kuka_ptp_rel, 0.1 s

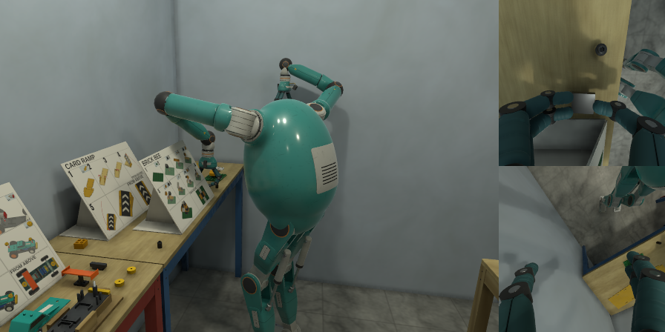R joints -53 108 98 107 -61 113 123, 294 -414 380, 0 1 -100, 0 100 1, 126, tips 0 -75 146, 12 74 147, -12 74 147. L joints 109 50 -112 122 -96 55 -60, 356 114 34, 1 1 -100, -89 -45 -1, 25, tips 0 23 130, 12 -19 131, -12 -19 131. Torso joints 466. Base. Camera -854 1237 568, 62 -74 -26, -76 -65 2

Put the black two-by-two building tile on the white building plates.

L: PTP_REL {A1 0.08, A2 -0.75, A3 0.71, A4 -1.16, A5 1.09, A6 0.44, A7 1.83}
L: GRIP(10.0)
